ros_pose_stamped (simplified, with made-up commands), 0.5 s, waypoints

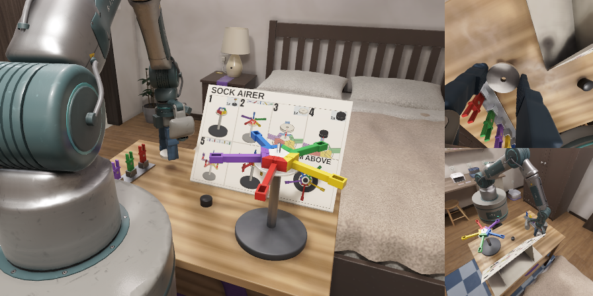R 479 298 62, -3 -9 -100, -35 -93 10, 56. Camera -121 -410 543, 69 58 -44, 65 -76 1
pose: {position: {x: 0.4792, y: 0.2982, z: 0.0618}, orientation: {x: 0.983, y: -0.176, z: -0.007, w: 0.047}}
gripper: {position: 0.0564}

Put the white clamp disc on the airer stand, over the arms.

pose: {position: {x: 0.4497, y: 0.2318, z: 0.1490}, orientation: {x: 0.974, y: -0.221, z: -0.012, w: 0.048}}
gripper: {position: 0.0482}
